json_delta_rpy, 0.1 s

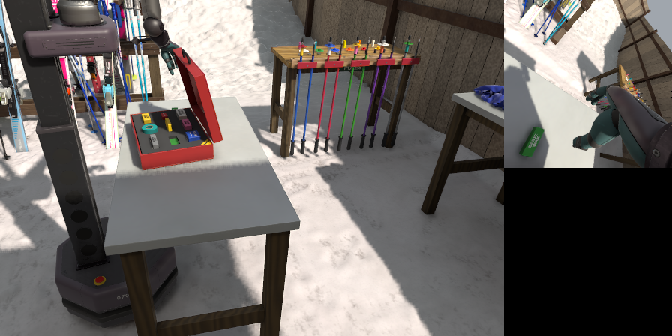R 387 261 980, 26 -9 -96, 35 94 0, 79, tips 15 0 125, 24 94 125, 6 93 125, -10 41 66, -21 39 60. Base. Camera 83 -1382 1471, 34 78 -52, 92 -38 3

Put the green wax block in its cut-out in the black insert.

{"arm": {"position": {"x": -5.1, "y": -10.4, "z": -21.0}, "rotation": {"roll": -0.3, "pitch": -0.6, "yaw": 2.3}}}
